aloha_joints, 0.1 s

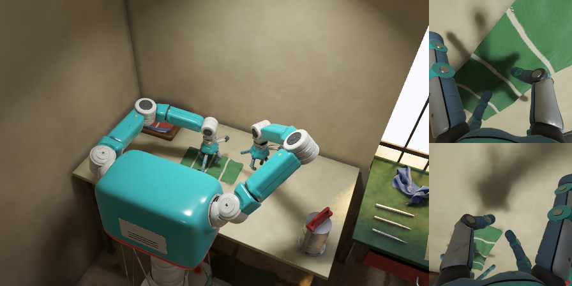R joints 125 61 -123 110 -62 59 75, 442 -239 129, -1 -1 -100, -94 35 1, 27, tips 0 -21 123, 97 0 108, 0 20 123, -96 0 109. L joints 94 24 -86 83 -87 77 -9, 460 6 39, 0 0 -100, 5 -100 0, 48, tips 0 31 123, 96 0 109, 0 -30 123, -96 0 109. Torso joints 334. Base. Camera -716 -554 1460, 64 29 -71, 41 -91 0
[1.649, 0.415, -1.499, 1.454, -1.511, 1.350, -0.163, 0.38, 0.000, 0.031, 0.123, 0.096, 0.000, 0.109, 0.000, -0.030, 0.123, -0.096, 0.000, 0.109, 2.178, 1.069, -2.155, 1.926, -1.088, 1.033, 1.307, 0.22, 0.000, -0.021, 0.123, 0.097, 0.000, 0.108, 0.000, 0.020, 0.123, -0.096, 0.000, 0.109, 0.334, 0.000, 0.000, 0.000]

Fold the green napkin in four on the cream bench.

[1.627, 0.404, -1.507, 1.438, -1.521, 1.333, -0.172, 0.38, 0.000, 0.030, 0.123, 0.096, 0.000, 0.109, 0.000, -0.031, 0.123, -0.096, 0.000, 0.109, 2.178, 1.069, -2.155, 1.925, -1.088, 1.033, 1.307, 0.22, 0.000, -0.020, 0.123, 0.096, 0.000, 0.108, 0.000, 0.020, 0.123, -0.097, 0.000, 0.109, 0.334, 0.000, 0.000, 0.000]
